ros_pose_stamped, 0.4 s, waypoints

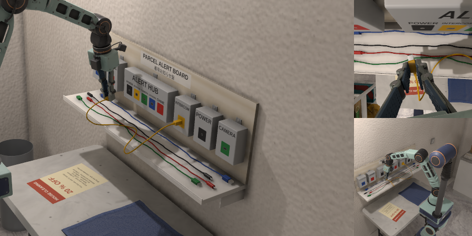R 574 144 101, 20 8 -98, 27 -96 -2, 15. Base. Camera -378 -1409 835, 58 70 -41, 79 -61 7
pose: {position: {x: 0.5738, y: 0.1441, z: 0.1013}, orientation: {x: -0.985, y: -0.133, z: -0.106, w: 0.025}}
gripper: {position: 0.0146}
base: {forward: 0.0000, left: 0.0000, turn_left: 0.000}

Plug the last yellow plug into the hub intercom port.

pose: {position: {x: 0.5847, y: 0.0849, z: 0.1163}, orientation: {x: -0.994, y: -0.006, z: -0.107, w: 0.007}}
gripper: {position: 0.0000}
base: {forward: -0.0006, left: 0.0000, turn_left: 0.000}
